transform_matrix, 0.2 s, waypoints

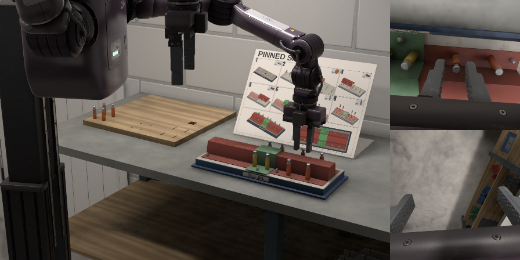R 350 -273 434, 0 0 -100, 0 100 0, 110. L 582 271 84, 0 0 -100, 92 -40 0, 27. Base. Camera 593 -1474 746, -17 93 -33, 98 18 -1
right matrix: -1.000 0.000 -0.002 0.350 0.000 1.000 0.001 -0.273 0.002 0.001 -1.000 0.434; gripper: 0.110
left matrix: 0.397 0.918 0.002 0.582 0.918 -0.397 -0.001 0.271 0.000 0.002 -1.000 0.084; gripper: 0.027
base: 0.000 0.000 0.000

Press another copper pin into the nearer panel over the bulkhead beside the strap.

right matrix: -1.000 0.000 -0.001 0.350 0.000 1.000 0.001 -0.273 0.001 0.001 -1.000 0.434
left matrix: 0.397 0.918 0.000 0.568 0.918 -0.397 -0.002 0.278 -0.002 0.001 -1.000 0.116
